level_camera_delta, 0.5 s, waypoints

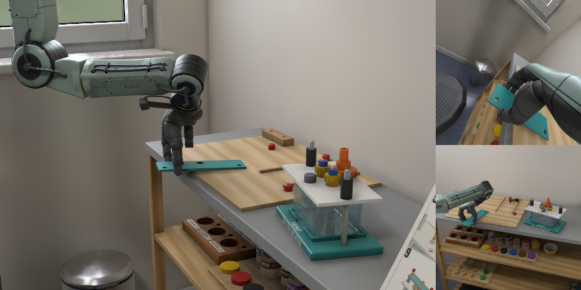R -106 448 1392, 0 100 0, -21 0 98, 53, tips 19 20 149, 31 92 150, 8 92 150, -14 50 70. Camera 477, 0 28 96, 100 1 0

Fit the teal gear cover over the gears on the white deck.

R551436454500530500485t504546485i498475494m499476493r500501498
